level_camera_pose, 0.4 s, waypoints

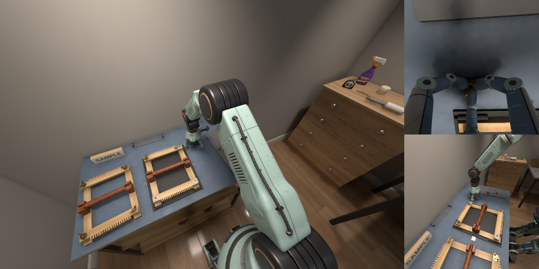R -46 707 541, 3 100 0, -10 1 -100, 11, tips 0 -16 133, 11 6 133, -10 6 133. Base. Camera 710, 0 74 67, 100 0 0
R488677385503600500490501400011t500500500i500500500m500500500 B500500500

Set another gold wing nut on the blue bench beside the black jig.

R488677385503600500491501400033t500492500i511507500m488507500
